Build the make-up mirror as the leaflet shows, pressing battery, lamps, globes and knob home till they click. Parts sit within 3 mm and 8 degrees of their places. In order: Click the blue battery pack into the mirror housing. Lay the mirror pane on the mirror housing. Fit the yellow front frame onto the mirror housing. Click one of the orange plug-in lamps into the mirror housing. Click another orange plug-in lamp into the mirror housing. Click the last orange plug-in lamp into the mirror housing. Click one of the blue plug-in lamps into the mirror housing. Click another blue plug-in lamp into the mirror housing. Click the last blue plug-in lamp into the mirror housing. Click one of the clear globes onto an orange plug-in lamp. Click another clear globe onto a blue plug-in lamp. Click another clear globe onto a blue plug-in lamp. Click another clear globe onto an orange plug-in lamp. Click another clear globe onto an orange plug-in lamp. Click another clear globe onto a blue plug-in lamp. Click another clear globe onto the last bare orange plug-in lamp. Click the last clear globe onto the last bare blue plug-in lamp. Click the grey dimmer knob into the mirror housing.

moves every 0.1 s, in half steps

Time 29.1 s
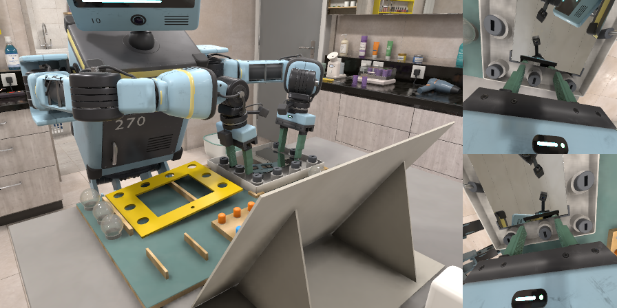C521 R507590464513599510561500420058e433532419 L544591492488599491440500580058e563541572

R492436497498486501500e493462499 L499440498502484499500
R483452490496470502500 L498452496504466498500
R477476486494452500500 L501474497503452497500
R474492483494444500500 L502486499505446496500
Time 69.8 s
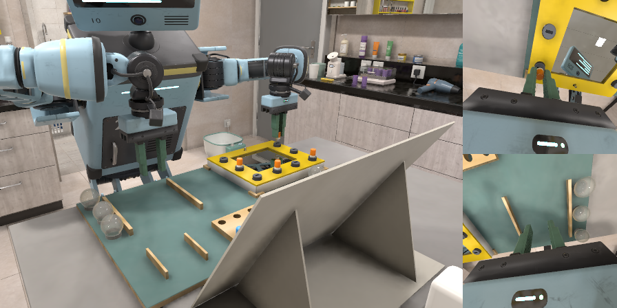C521 R457574422500600500420500440032e382516401 L537583506500600500420500441015e561538578

L500518500
L501518502
L500516500
L500516500
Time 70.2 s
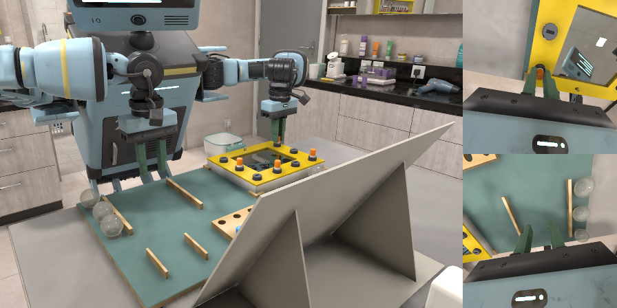C521 R457574422500600500420500440032e382516401 L537586506500600500420500441015e561539579

hold
hold
hold
L500506500500500500517
L500502500
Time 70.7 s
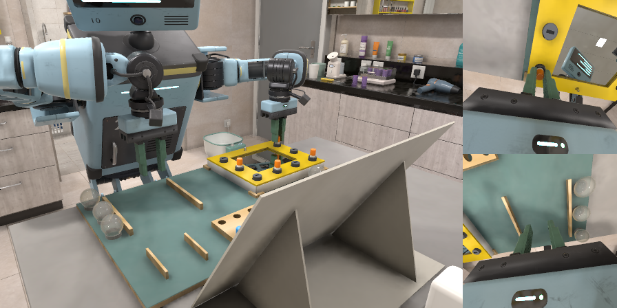C521 R457574422500600500420500440032e382516401 L537586506500600500420500440015e561539579

hold
L500498500
hold
hold
